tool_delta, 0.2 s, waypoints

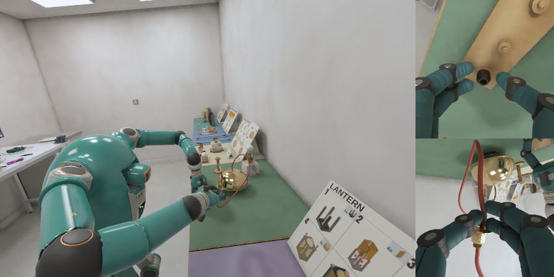R -3 442 664, 36 36 86, -90 -12 43, 1, tips 0 -10 147, 12 8 148, -12 7 147. L -82 609 839, 12 98 -17, 84 0 55, 26, tips 0 22 145, 12 -21 147, -12 -21 147. Base. Camera 643, -3 30 95, 100 10 0

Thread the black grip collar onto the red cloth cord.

R500499500500500499499t500507497i500493497m500494498 L500500504500500500493t500496500i500505500m500504500 B500500500
